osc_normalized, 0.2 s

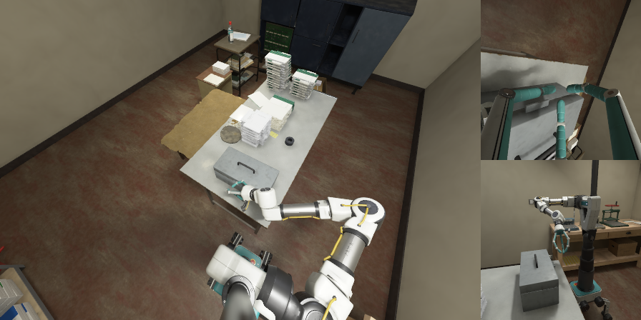R 337 254 223, 6 70 -71, 33 66 68, 24, tips 0 -18 199, 16 9 199, -16 9 199. Camera 53 30 1141, 45 26 -85, 50 -87 0

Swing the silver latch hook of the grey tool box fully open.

[0.033, -0.056, -0.113, 0.077, 0.008, -0.213, 0.71, 0.000, -0.013, 0.006, 0.007, 0.001, 0.006, -0.003, -0.001, 0.006]
